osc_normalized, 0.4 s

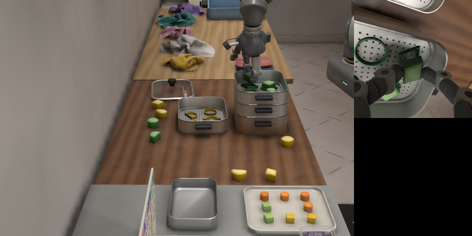R 425 -115 166, -8 -30 -95, 7 -95 30, 25, tips 0 -26 176, 30 110 169, 0 22 178, -30 109 169. Base. Camera 972 1703 788, -14 -91 -39, -99 16 -2

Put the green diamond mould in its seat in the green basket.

[0.001, -0.003, -0.081, 0.013, 0.001, 0.002, 0.86, 0.000, 0.000, 0.000, 0.000, 0.010, -0.003, 0.000, 0.017, 0.007, 0.000, 0.005, 0.001, 0.000, 0.000, 0.000]
